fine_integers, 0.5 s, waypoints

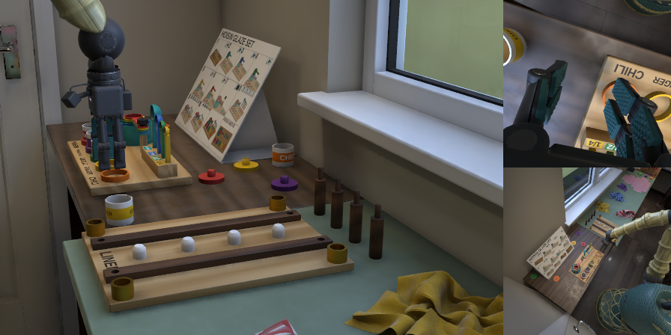R 519 -412 91, 0 1 -100, 16 99 1, 59. Base. Camera 89 -1734 497, 47 83 -30, 87 -50 0
51935,-41154,9135,-2461,-31284,-194,5851,0,0,0

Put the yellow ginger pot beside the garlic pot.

49186,-53880,8510,-2454,-31200,-82,5851,2,2,1
